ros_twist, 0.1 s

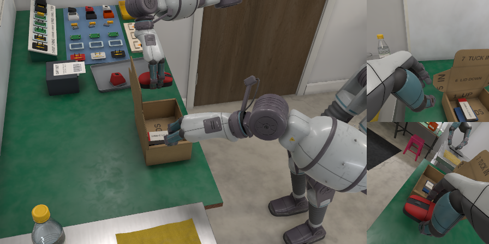R 743 -161 927, -1 0 -100, 1 100 0, 52, tips 22 22 153, 30 93 155, 6 94 155. L 748 224 1021, 17 -56 -81, -99 -10 -14, 31, tips 21 -33 153, 29 -83 155, 6 -84 155. Base. Camera 980 914 1731, -23 -70 -68, -96 26 6

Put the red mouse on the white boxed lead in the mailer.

right_twist: {linear: {x: 0.016, y: 0.235, z: 0.001}, angular: {x: 0.00, y: 0.00, z: 0.00}}
right_gripper: {position: 0.037}
right_thumb: {thumb_x: 0.000, thumb_y: 0.000, thumb_z: 0.000}
right_index: {index_x: 0.000, index_y: 0.000, index_z: 0.000}
right_middle: {middle_x: 0.000, middle_y: 0.000, middle_z: 0.000}
left_twist: {linear: {x: 0.000, y: 0.000, z: 0.000}, angular: {x: 0.00, y: 0.00, z: 0.00}}
left_gripper: {position: 0.031}
left_thumb: {thumb_x: 0.000, thumb_y: 0.000, thumb_z: 0.000}
left_index: {index_x: 0.000, index_y: 0.000, index_z: 0.000}
left_middle: {middle_x: 0.000, middle_y: 0.000, middle_z: 0.000}
cmd_vel: {linear: {x: 0.000, y: 0.000}, angular: {z: 0.00}}
